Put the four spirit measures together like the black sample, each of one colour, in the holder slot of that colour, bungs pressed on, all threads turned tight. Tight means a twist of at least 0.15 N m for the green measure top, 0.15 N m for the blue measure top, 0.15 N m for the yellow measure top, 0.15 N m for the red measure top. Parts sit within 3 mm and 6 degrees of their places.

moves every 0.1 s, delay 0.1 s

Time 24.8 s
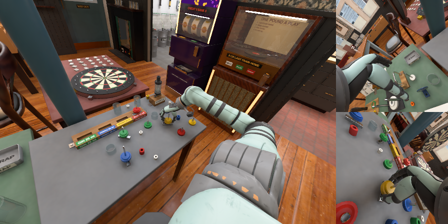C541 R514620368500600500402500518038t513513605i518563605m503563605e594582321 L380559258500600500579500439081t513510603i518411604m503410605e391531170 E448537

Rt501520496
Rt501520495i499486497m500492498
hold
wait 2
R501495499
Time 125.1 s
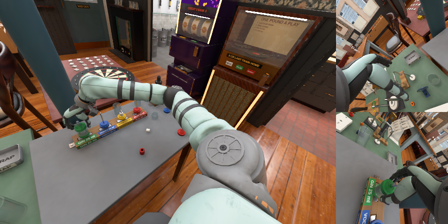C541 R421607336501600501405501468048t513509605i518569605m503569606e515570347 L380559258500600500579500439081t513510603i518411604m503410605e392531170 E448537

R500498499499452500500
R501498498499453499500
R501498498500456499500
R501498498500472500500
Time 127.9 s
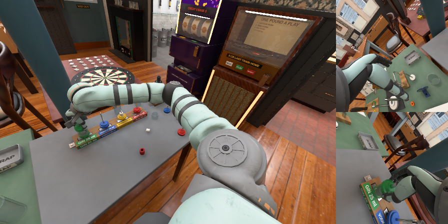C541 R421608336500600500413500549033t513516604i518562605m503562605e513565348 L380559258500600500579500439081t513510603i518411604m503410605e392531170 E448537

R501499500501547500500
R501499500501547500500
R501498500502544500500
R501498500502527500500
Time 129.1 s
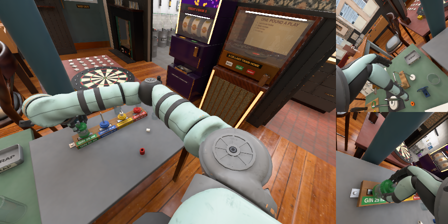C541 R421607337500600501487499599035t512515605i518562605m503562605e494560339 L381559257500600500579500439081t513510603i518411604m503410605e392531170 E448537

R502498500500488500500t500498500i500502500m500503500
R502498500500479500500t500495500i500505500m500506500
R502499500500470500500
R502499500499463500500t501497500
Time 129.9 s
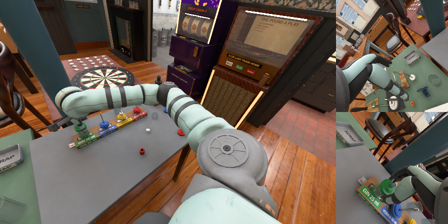C541 R421607337501600501422500563047t512510605i518568605m503569605e510565346 L380559257500600500579500439081t513510603i518411604m503410605e392531170 E448537

hold
R501498499500500501500
hold
hold
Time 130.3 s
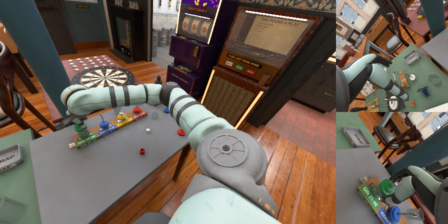C541 R421607337500600501418499557047t512510605i517569605m504569605e512566347 L380559258500600500579500439081t513510603i518411604m503410605e392531170 E448537

R501500499t500503500i500497500m500497500
R500500498t500505500i500495500m500495500
R500500498499501499500t500505500m500495500
Rt500505500i500495500m500495500
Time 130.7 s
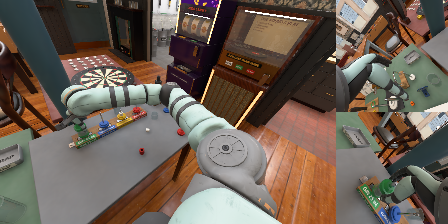C541 R421607336500600501418499557043t513511605i517567605m504567605e511566347 L380559257500600500579500439081t513510603i518411604m503410605e392531170 E448537

Rt500504500i500495500m500495500
R501498500500501501500t500501500i500495500m500495500
Rt501507499i500496499m500498499
R502499500499501500500t502521495i500488497m500495498
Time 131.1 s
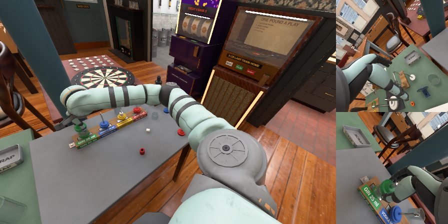C541 R421607336500600500419500559036t513514605i517562606m504562606e511566347 L380559258500600500579500439081t513510603i518411604m503410605e392531170 E448537

R502499500499502500500t503533489i500481494m500491496
R501498500500505500500t503534487i499479493m500489496
R501498499500511500500t504534487i499476492m500488496
R501498499500516500500
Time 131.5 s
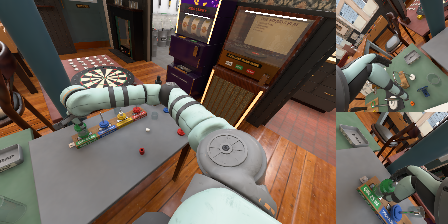C541 R421608336500600499421501562032t512517604i518562605m504561605e511566347 L380559257500600500579500439081t513510603i518411604m503410605e392531170 E448537

R501498499501519500500
R501498499501520499500
R501498499500520499500
R502499499500520500500
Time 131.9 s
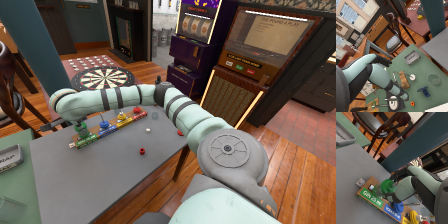C541 R421608336501600500441501581031t509518604i519562605m503561605e505565345 L381559257500600500579500439081t513510603i518411604m503410605e392531170 E448537

R502498499501519500500t510533487m500487496
R502498500500520500500
R502499500500520500500t514533487
R502499499500520499500
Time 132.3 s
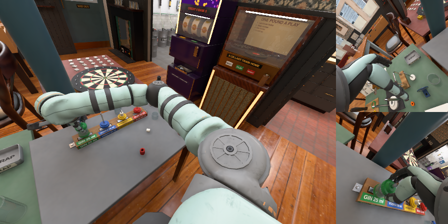C541 R421608336500600499467501594030t505518603i520561605m503562605e499563342 L381559257500600500579500439081t513510603i518411604m503410605e392531170 E448537

R502498499500520499500t516533487
R502498500500519500500
R502498500500513500500t517533487i496476492
hold
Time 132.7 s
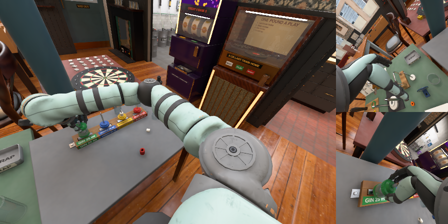C541 R421608336500600500495500600030t505518603i521561605m503561605e493560338 L381559257500600500579500439081t513510603i518411604m503410605e392531170 E448537

Rt519534487
Rt520534486
Rt515527492i497481494m501490497
Rt506509499i498494499m500497499
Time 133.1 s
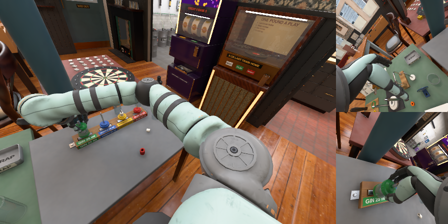C541 R421608336501600500498500600030t505518603i521560605m503561605e492559338 L381559257500600500579500439081t513510603i518411604m503410605e392531170 E448537

Rt499500500i500501500m500501500
Rt500499500m499501500
R502499499t500499500i500502500m500502500
Rt501498500i500502500m500502500
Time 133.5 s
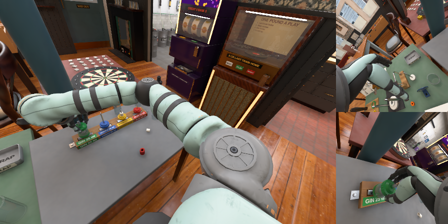C541 R421608336501600500499500600034t503516604i521562605m503563605e492559338 L381559257500600500579500439081t513510603i518411604m503410605e392531170 E448537

Rt502494500i500505500m500506500
Rt506489500i499511500m500509500
Rt507493500i497509500m500506500
Rt506497501i497504500m500502500
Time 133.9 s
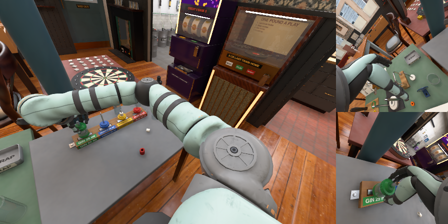C541 R421608336501600500500500600044t506511604i521567605m503568605e492559338 L381559257500600500579500439081t513510603i518411604m503410605e392531170 E448537

Ri498499500
hold
Rt501501500
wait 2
Rt501500500e499507499
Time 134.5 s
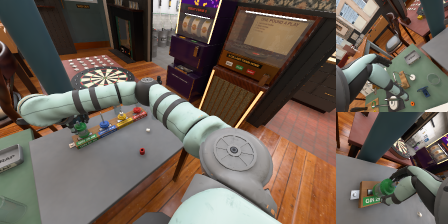C541 R421608336501600500500500600050t512508604i518571606m503570605e492559338 L381559257500600500579500439081t513510603i518411604m503410605e392531170 E448537

Re500521497
Re500532494
Re499535491
Re499535488
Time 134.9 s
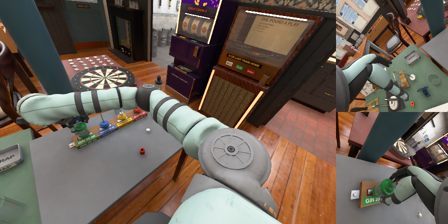C541 R421607336501600499500501600049t513509604i518571606m503570605e492566337 L381559257500600500579500439081t513510603i518411604m503410605e392531170 E448537

Re498534486
Re498523489
hold
hold
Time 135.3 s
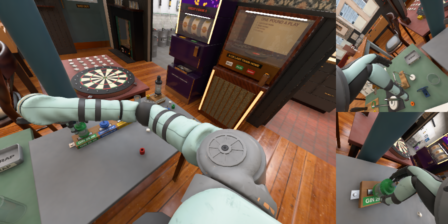C541 R421607336501600499500501600049t513508604i518571606m503570605e492579332 L381559257500600500579500439081t513510603i518411604m503410605e392531170 E448537

hold
hold
R501490499t500503500i499497500m501497500e498490503
R502482500t500509500i499491500m501491500e498478507
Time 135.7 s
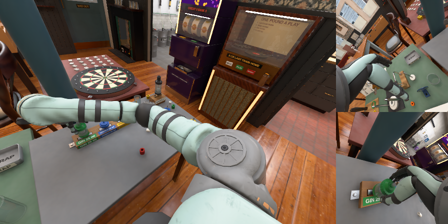C541 R421607336501600499500501600049t513509604i518571606m503570605e492579332 L381559257500600500579500439081t513510603i518411604m503410605e392531170 E448537

R504477500t500503500i500498500m500499500e500472510
R508476501500500501500t501514498i500492499m500496499e503471512
R517481504500501502500t500502500i500497500m500497500e514473516
R527488506499501503500t500503500i500495500m500495500e525475520
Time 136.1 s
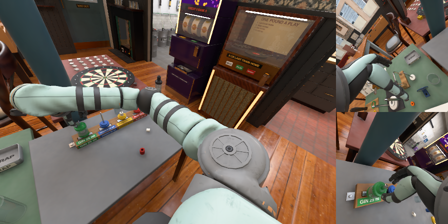C541 R424598337499600500500500600035t513517604i518564605m503565605e493567337 L381559257500600500579500439081t513510603i518411604m503410605e392531170 E448537

R538495509499501504500t499500500i500497500m500496500
R546500511500501504500t500509499i500493499
R550503512500501504500t502521494i500486496m500494498e549505518
R551505512499502505500t500501500i500498500m500499500e553509514
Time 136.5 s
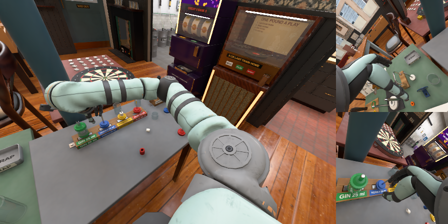C541 R440597341493600501501500600025t513522604i518558605m504561605e508560347 L381559257500600500579500439081t513510603i518411604m503410605e392531170 E448537

R551507512499502505500t500494501i500504501e556509510
R551509512500501504500t499488503i500508502e557508506
R550511512500501504500e559506501
R550512512500502505500e561501496
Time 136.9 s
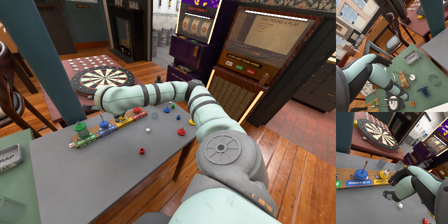C541 R462601346485599500503500600026t513521604i518558605m504559605e534563351 L381559257500600500579500439081t513510603i518411604m503410605e392531170 E448537

R549514512500502505500
R546516511500501504500
R538515508501501503500
R530514506501501503500
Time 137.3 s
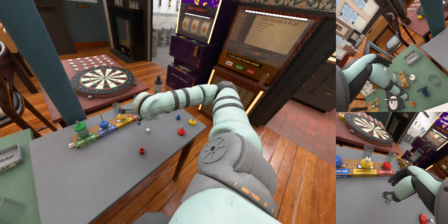C541 R482608352477597501505501600028t513519604i518559605m504560605e560560348 L380559257500600500579500439081t513510603i518411604m503410605e392531170 E448537

R520514504
R512512502500500501500
R506506501
hold
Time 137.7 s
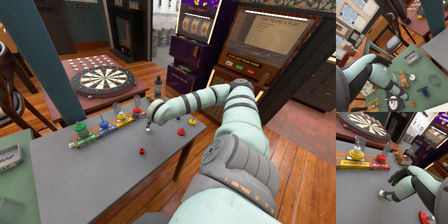C541 R490614354474597501505500600028t513519604i518559605m504560605e571554344 L380559258500600500579500439081t513510603i518411604m503410605e392531170 E448537

hold
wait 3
R499498498
hold
R500499499
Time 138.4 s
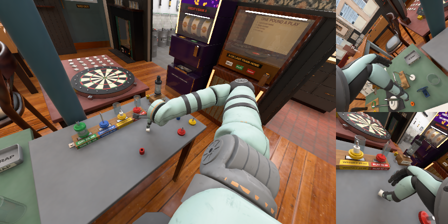C541 R489614353474597501505500600028t513519604i518559605m504560605e571555344 L380559258500600500579500439081t513510603i518411604m503410605e392531170 E448537

hold
hold
R500505499500501500500
R500513499500502500500
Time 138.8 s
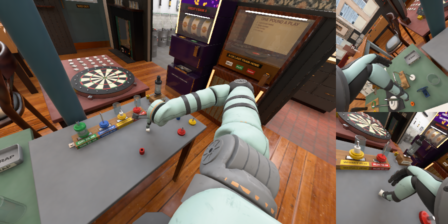C541 R489615353474597501505500600028t513519604i518559605m504560605e571555344 L380559258500600500579500439081t513510603i518411604m503410605e392531170 E448537

R500518499
R501519499
R501516499
R501511499
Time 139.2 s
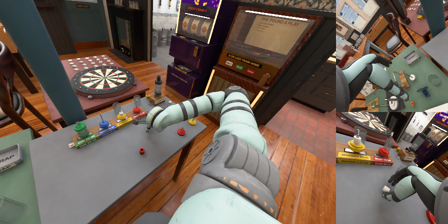C541 R489623353475597501507500600028t513519604i518559605m504560605e570562344 L380559258500600500579500439081t513510603i518411604m503410605e392531170 E448537

R500505499
hold
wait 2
Rt500505500i500495500m500496500
hold
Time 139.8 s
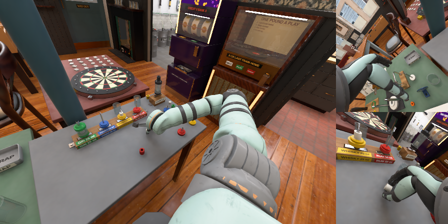C541 R489626353475597501507500600028t513519604i518559605m504560605e570565344 L380559258500600500579500439081t513510603i518411604m503410605e392531170 E448537

Rt500505500i500495500m500496500
Rt500505500i500495500m500496500
Ri500495500m500496500
Rt500504500i500495500m500496500
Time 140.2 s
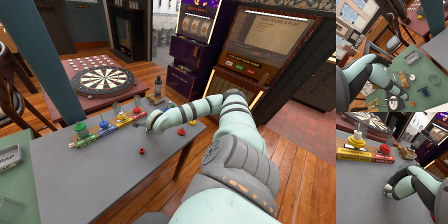C541 R489626353475597501507500600016t513525605i518553605m504554605e570565344 L380559258500600500579500439081t513510603i518411604m503410605e392531170 E448537

Rm500496500
Rt500499500i500500499m500495500
Rt500504499i500497499m500500499
Rt501509497i500495498m500500499
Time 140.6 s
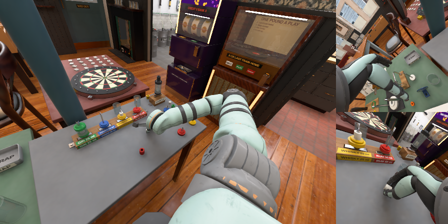C541 R489626353475597501507500600014t513525605i518551605m504551606e570565344 L380559258500600500579500439081t513510603i518411604m503410605e392531170 E448537

Rt501514496i500493498m500499499
Rt501512496
Ri499493498m500497499
Rt501510497m500496498
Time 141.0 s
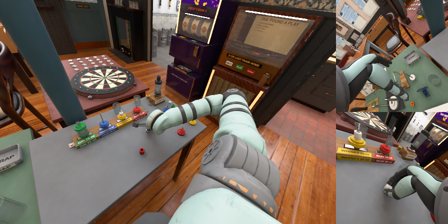C541 R489626353475597501507500600011t513528604i518551605m503553605e570565344 L380559258500600500579500439081t513510603i518411604m503410605e392531170 E448537

R501499499
Ri499492497
hold
hold
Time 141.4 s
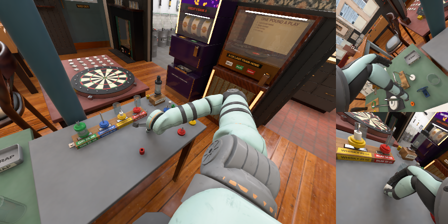C541 R489626353475597501507500600011t513528604i517551605m503552605e570565344 L380559258500600500579500439081t513510603i518411604m503410605e392531170 E448537

R501496499
R501490499
R500485499
R500483499500499498500i500495499
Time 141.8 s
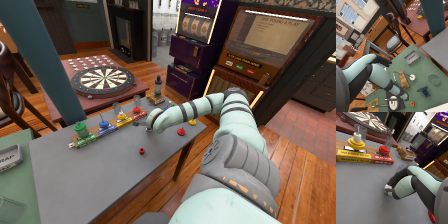C541 R489623353475597501507500600010t513528604i517549605m503552605e570563344 L380559258500600500579500439081t513510603i518411604m503410605e392531170 E448537

R500486499500496495500t500506498i501497499m500498499
R499491500500493492500
R499495500500491490500i500497499
R499496499500489488500
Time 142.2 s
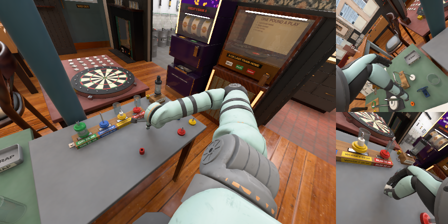C541 R489619353483599500499500600011t513528604i518549605m503552605e569560345 L380559258500600500579500439081t513510603i518411604m503410605e392531170 E448537

R499497499501488487500
R499498499502489488500
R498498499502489488500
R499498499503488487500
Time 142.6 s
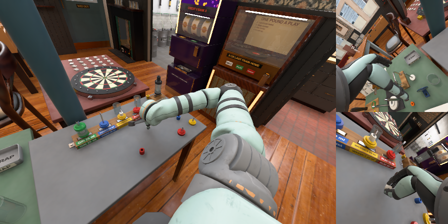C541 R489618353502600500482500598011t513528604i518549605m503552605e565561346 L380559258500600500579500439081t513510603i518411604m503410605e392531170 E448537

R499498498503488487500
R499499498504489488500
R499499498505489488500
R499499498505488488500
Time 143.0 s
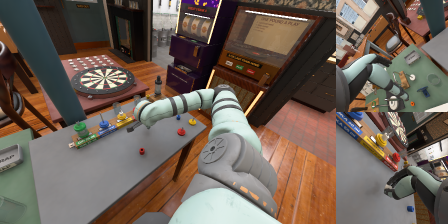C541 R489618353521597508465500594011t513528604i518549605m503552605e560563347 L380559258500600500579500439081t513510603i518411604m503410605e392531170 E448537

R499500498505488489500
R499500498506489489500
R499500498507489489500
R500500498507488489500
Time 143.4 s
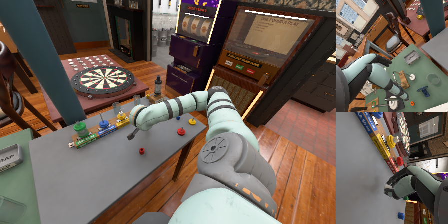C541 R489619353536591521449500586011t513528604i518549605m503552605e556566348 L380559258500600500579500439081t513510603i518411604m503410605e392531170 E448537

R500501497507488489500
R500501497508489490500
R500501497508489491500
R500502497509488491500
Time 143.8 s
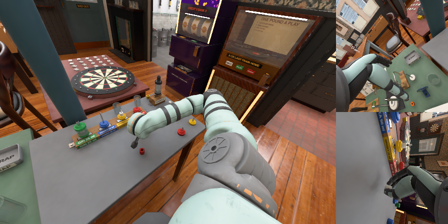C541 R489619353544581539434500575011t513528604i518549605m503552605e553570349 L380559258500600500579500439081t513510603i518411604m503410605e392531170 E448537

R501502497509489491500t499505499m501496499
R501502497509489492500
R501503498509490493500
R501503498507492494500
